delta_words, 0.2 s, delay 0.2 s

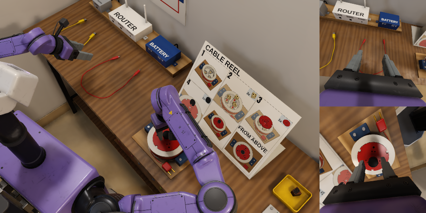R -17 996 548, 0 100 0, -92 0 -40, 46. L -333 896 859, 54 72 43, 63 0 -78, 59. Camera 1089, -4 83 55, 100 4 0

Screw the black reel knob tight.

R right 40 up 66 near 16 tipaway 10 ccw 26 tipright 9 open 7 L right 0
